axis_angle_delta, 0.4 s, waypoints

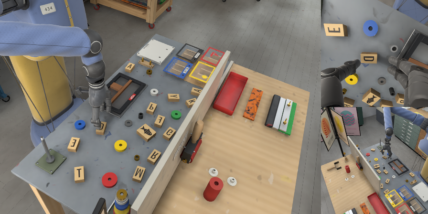R 633 -237 69, 5 1 -100, -45 89 -2, 76, tips 0 -50 176, 15 48 178, -15 48 178. Base. Camera 1171 -743 938, -32 60 -73, 82 56 11

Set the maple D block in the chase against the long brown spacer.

position: 0.9 -1.6 -1.4; rotation: -0.10 0.93 0.36 3.5; gripper: 7.6; thumb: 0.0 0.0 0.0; index: 0.0 0.0 0.0; middle: 0.0 0.1 0.0
base: 0.0 0.0 0.0
